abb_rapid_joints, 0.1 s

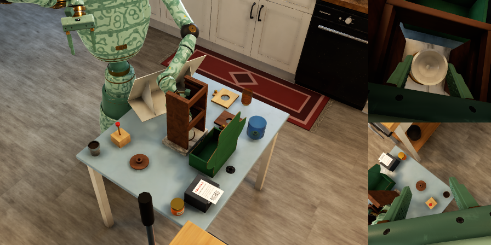R joints 130 42 -105 102 -121 98 -143, 528 -219 628, 53 -7 -84, -14 -99 0, 67. L joints 56 19 -87 68 48 -82 121, 558 180 144, 47 28 -84, 52 -85 0, 58. Torso joints 447. Base. Camera 1701 -325 1402, -64 28 -72, 39 92 1
T_ROB_R: MoveAbsJ [130.4,42.2,-105.2,102.0,-120.6,97.7,-143.3], vmax, fine, tool0;
T_ROB_R: g_MoveTo 67.4;
T_ROB_L: MoveAbsJ [56.0,19.2,-87.2,67.6,48.3,-82.1,121.4], vmax, fine, tool0;
T_ROB_L: g_MoveTo 57.8;
Set_torso [447.5];
Set_base [0.0,0.0,0.0];

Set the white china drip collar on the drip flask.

T_ROB_L: MoveAbsJ [55.8,18.8,-87.4,66.4,47.7,-81.0,120.9], vmax, fine, tool0;
T_ROB_L: g_MoveTo 48.0;
Set_base [0.0,0.1,0.0];
